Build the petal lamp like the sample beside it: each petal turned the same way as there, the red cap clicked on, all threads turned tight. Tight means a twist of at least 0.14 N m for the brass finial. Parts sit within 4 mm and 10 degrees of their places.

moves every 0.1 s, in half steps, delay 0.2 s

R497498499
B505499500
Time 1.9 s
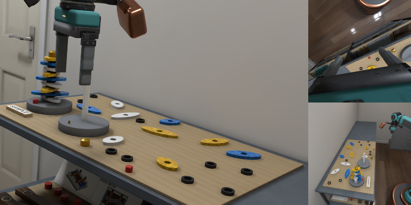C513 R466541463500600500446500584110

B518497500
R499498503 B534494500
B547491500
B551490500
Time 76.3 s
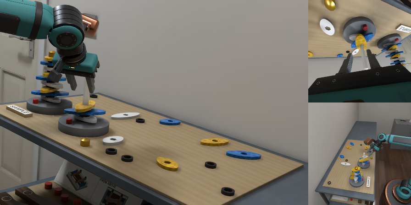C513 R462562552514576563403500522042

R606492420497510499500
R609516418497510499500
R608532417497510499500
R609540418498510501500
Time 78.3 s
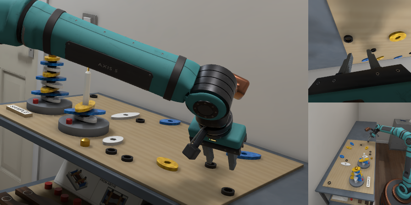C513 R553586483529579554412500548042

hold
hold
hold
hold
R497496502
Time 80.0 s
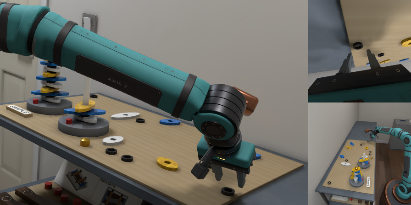C513 R556596482530579554413500549042

hold
hold
R498500501498500501476
hold
hold
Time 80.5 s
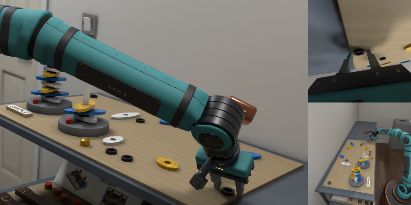C513 R556599482530579554413500549042

R498500501500500500500
R495484503
R490458506
R474432522
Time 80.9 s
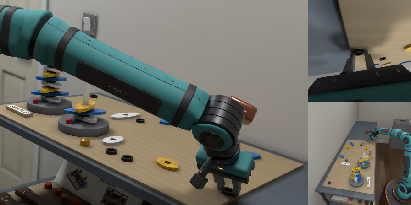C513 R556599481530579553413500549027

R448420545
R426422566
R415428578
R413432579
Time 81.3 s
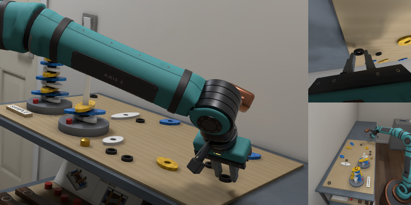C513 R551588486530579553413500549027

R411434580
R411434580
R409434580
R410434579
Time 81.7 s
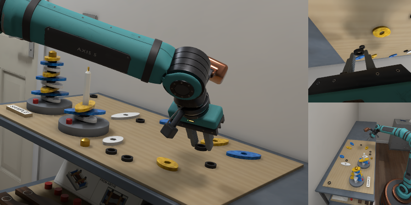C513 R538578499530579553413500549027

R410434579
R411434580
R411434580
R411434580
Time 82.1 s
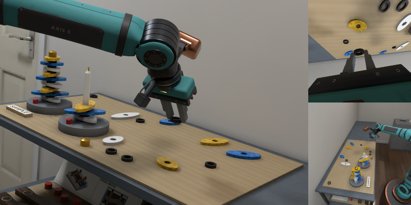C513 R521566514530579553413500549027

R411434580
R410434579
R411434580
R411436580
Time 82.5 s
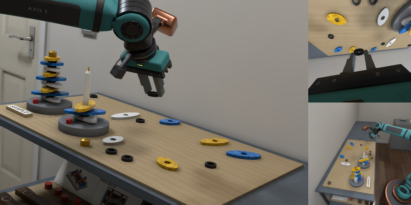C513 R507556527530579553413500549027

R410434582
R410436579
R410434579502498499500
R410442582
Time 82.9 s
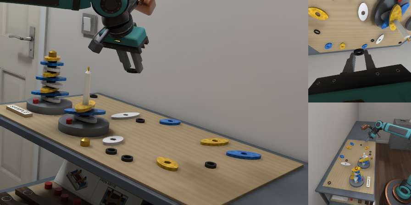C513 R490544543530579553413500549027

R406456584
R408490583
R414528577
R427564564
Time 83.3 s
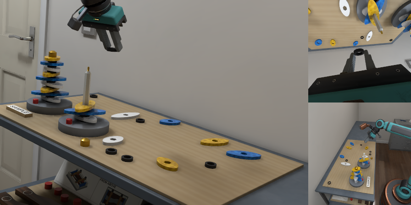C513 R474535558530579553413501549027

R445584547
R465586527
R484576512
R492552503
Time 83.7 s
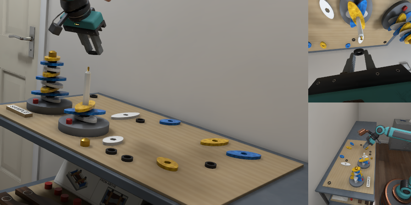C513 R463545569530579553413501549027

R497526499
hold
R499500498
hold
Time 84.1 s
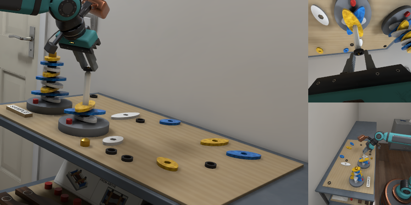C513 R461554570530579554413500548027

hold
hold
hold
R500498496
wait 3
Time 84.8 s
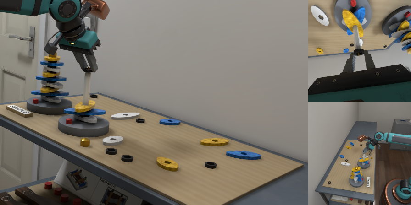C513 R462555570530579554413500548027

R499502498
R497504499
R497506499
R497506499
hold
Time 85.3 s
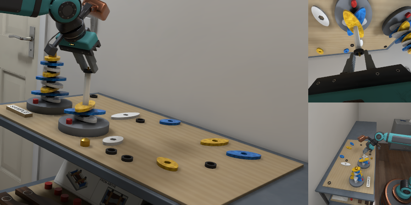C513 R462556570530579554413500548027

hold
hold
R499522498
R499550498
R499580498
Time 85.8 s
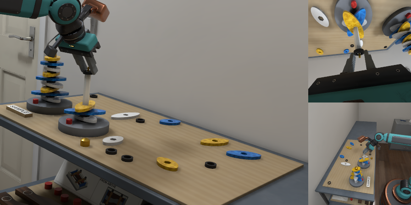C513 R462556570530579554413500548027

R499590498
R499590498
R497578499
R497552499
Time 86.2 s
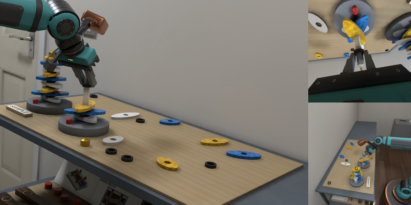C513 R462570570530579554413500548027

R497528499500500500515
hold
hold
hold
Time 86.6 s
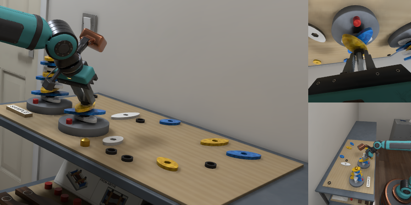C513 R461579570530579554413500548042

R499492498500500500516
R499468498
R499436498
R499398498
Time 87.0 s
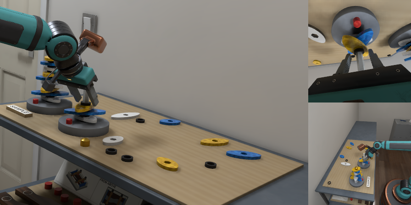C513 R462579570530579554413500548058

R500376500
R505368511498500501500
R516376528497502502500
R536418560495506503500
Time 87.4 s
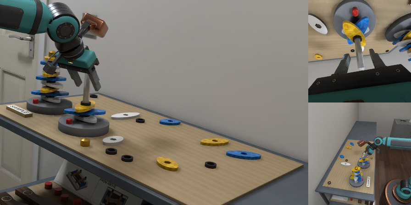C513 R462562570530579554413500549058

R555468586492510505500
R564524599488514508500
R561560596487516509500
R553582587487518509500
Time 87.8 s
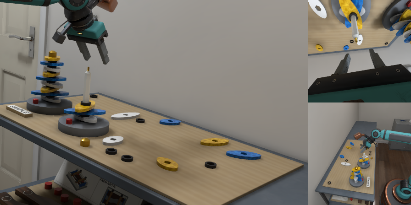C513 R467549578530581550414500551058

R549592580487518509500
R548596579487518509500
R548598579486518511500
R548598579486518511500
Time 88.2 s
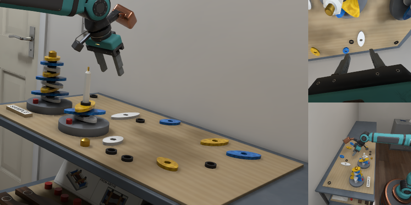C513 R478561594530587540420500560058

R547594577487518513500
R541582564489516509500
R532564551493512507500
R518538529496506505500
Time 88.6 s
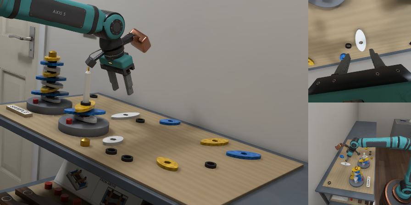C513 R488581610526593527428500569058

R508514512
R501500502500500500500
hold
hold
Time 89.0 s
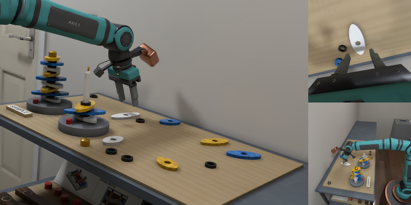C513 R491588615524594524431500572058

R501528497
R500556496
R500572496
R501560497
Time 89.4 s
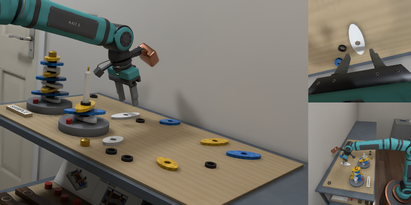C513 R491590615525594524431500572058

R499532498
R499510498
R499500498500500500476
hold
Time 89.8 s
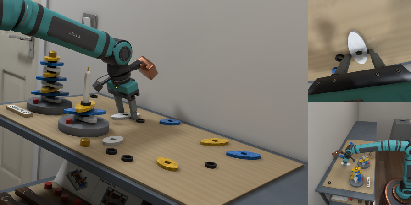C513 R491599615525594524431500572058

hold
hold
R499496498
R497472495500504500500
R495444489500508500500
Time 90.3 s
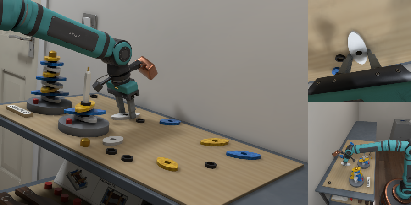C513 R491599615525594524431500572044

R487422475500520500500
R480418461500532500500
R473422451500542500500
R470428446500544500500
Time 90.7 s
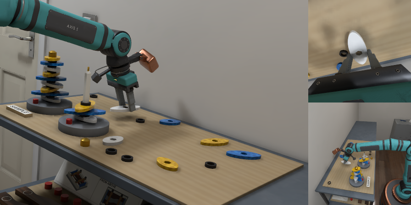C513 R490591613526594522436500577044

R470434446500544500500
R470434446499544498500
R470434446499546498500
R470434446498546501500
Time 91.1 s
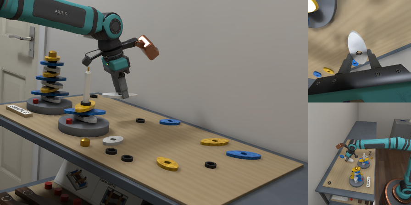C513 R484577603532594513462499593044

R469434444498546501500
R471434443498544501500
R469434444500544500500
R469434444500544500500
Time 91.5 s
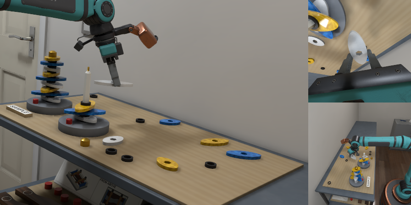C513 R480567595534594505486500599044

R468436447500546500500
R468436447497546499500
R467434445498546501500
R467436445498544501500
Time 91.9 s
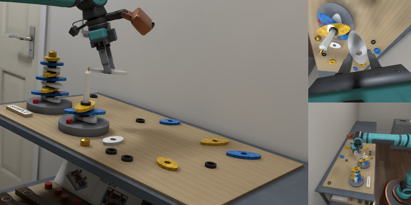C513 R474556585534594496514499599044

R467440445500544500500
R468448447500544500500
R468468447500546500500
R470492450498544501500
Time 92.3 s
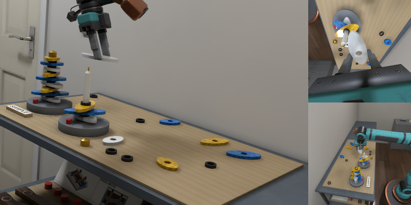C513 R468544575531594486543499590044

R473526458498540501500
R478552466498532501500
R486564478500520500500
R494558490
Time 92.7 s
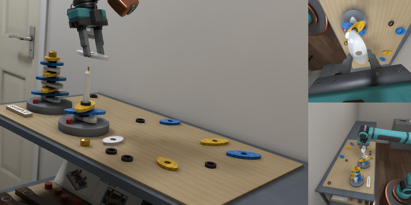C513 R463547567526594478564500576044

R496536498500502500500
R497516499
hold
hold
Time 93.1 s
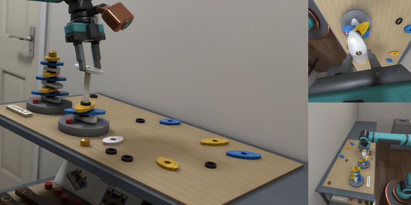C513 R462555566525594477567500574044

hold
R501500497
R501504497
R499506498
R499506498
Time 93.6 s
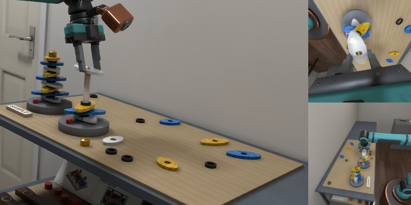C513 R462556566525594477567500574044

hold
R499502498
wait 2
R499500498
hold
R499498498
R501498497
R499498498
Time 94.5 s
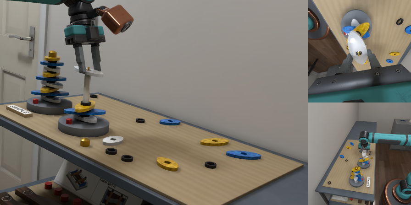C513 R462556566525594477567500574044

R500498500
R498498501
R496500500
R495500496
hold
R500498496
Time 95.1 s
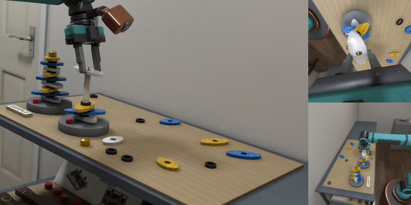C513 R462556566525594477567500574044

hold
R501498497
hold
R499500498
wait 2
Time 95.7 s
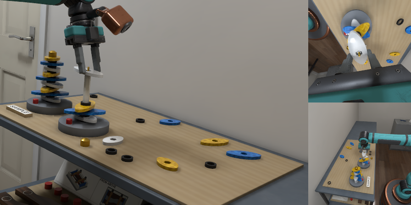C513 R462557566525594477567500574044

hold
R499512498500500500508
R499528498499500498500
R499544498492500491500
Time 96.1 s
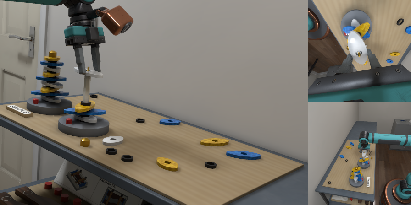C513 R462557566525594477567500574044

R499548498485500484500
R497550499479500478500
R499550498479500475500
R499552498479500475500
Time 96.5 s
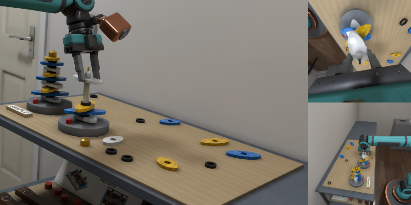C513 R462564566529592473567500574045

R499550498480500477500
R499538498485500484500
R499524498
R499512498
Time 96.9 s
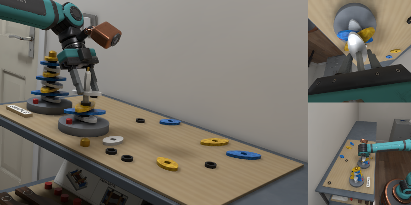C513 R462574566544581460567500574045

R499508498500500500513
hold
hold
R498498497
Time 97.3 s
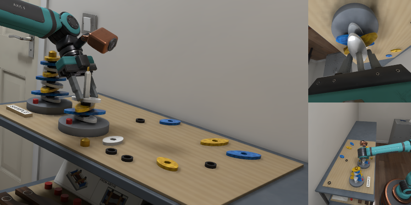C513 R462577566545579458567500574053

R496492498
R492470503
R485442510
R479408518
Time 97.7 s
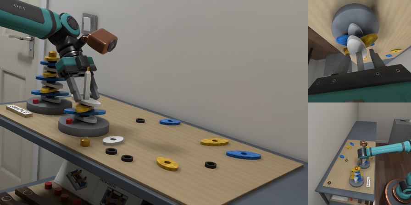C513 R462577566545579458568500574058

R472386523500500500484
R470374527
R470380531500498500500
R478416562500492500500
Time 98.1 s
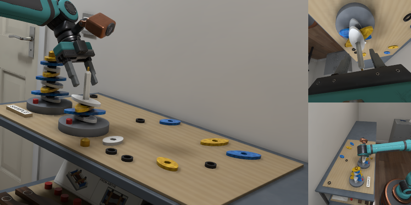C513 R459564569545579458567500574050

R487460594500486500500
R498494623500482500500
R500508633500480500500
R501510635500480500500
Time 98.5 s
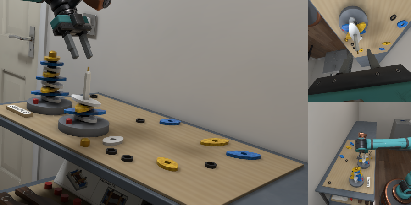C513 R455548582547579461563500577042

R500512633500478500500
R500512633502478499500
R500512633503478501500
R500512633503480501500
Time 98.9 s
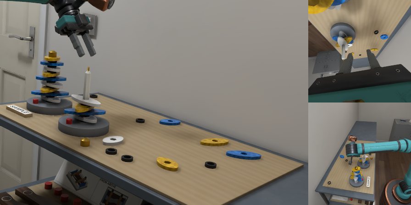C513 R455549603551579466555501584042

R501516632502480499500
R499526629502480499500
R499538624502480499500
R499554617500480500500
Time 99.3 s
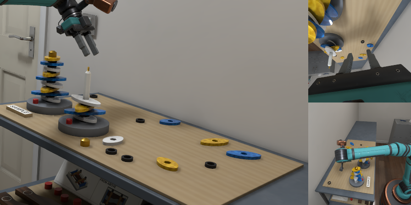C513 R456552627555579473544501590042

R501570609500482500500
R500584600500484500500
R498592594503484501500
R499596588503486501500
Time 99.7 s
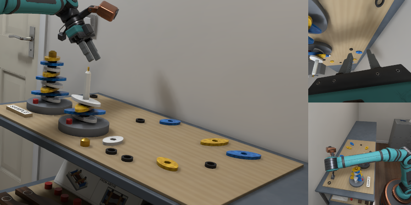C513 R456563651558579480532501595042

R499594584503486501500
R499582572500488500500
R498564556500490500500
R499536532
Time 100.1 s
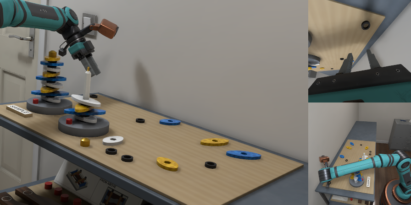C513 R456578665559579485525500597042

hold
hold
hold
hold
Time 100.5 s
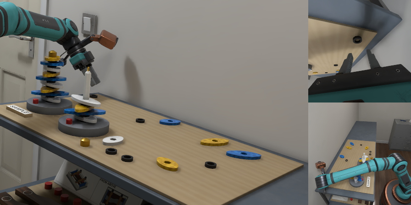C513 R456587673560579487520501598042

hold
hold
R501496497
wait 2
R501528497
R502556496
R502570496
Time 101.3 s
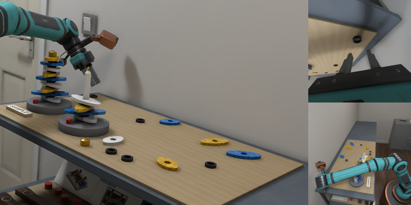C513 R456588673560579487520500598042

R502558496
hold
hold
R499500498500498500476
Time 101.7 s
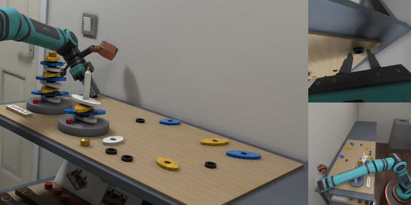C513 R456599673560579487520500598042

hold
R498500497500500500500
hold
R500494496
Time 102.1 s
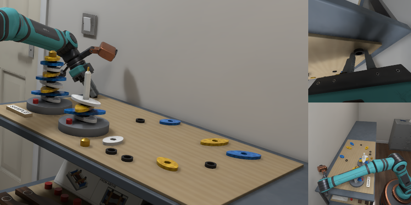C513 R456599673560579488520500598028

R501472490
R501442480
R503418448
R503412420500498500500
R506414394
